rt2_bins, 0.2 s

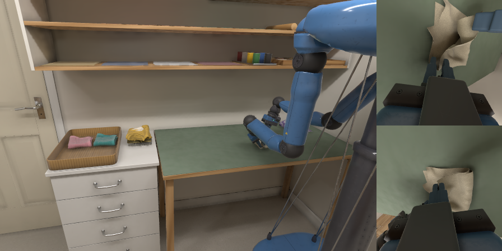R 531 56 63, 1 31 -95, -1 -95 -31, 2. L 441 123 33, 22 -57 -79, -9 -82 57, 16. Base. Camera -646 844 620, 91 -20 -36, -21 -98 2

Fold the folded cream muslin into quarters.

0 128 128 128 128 128 128 247 128 130 129 128 128 128 212 128 128 128
